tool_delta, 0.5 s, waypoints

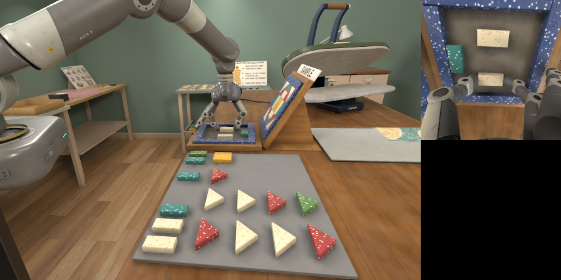R 54 302 935, 1 100 0, -99 1 14, 52, tips 0 -39 176, 30 116 164, 0 36 178, -30 115 164. Base. Camera 340, -1 36 93, 100 4 0

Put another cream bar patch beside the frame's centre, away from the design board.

R500501499500500500509t500496500i500499501m500504500r500501499 B500500500
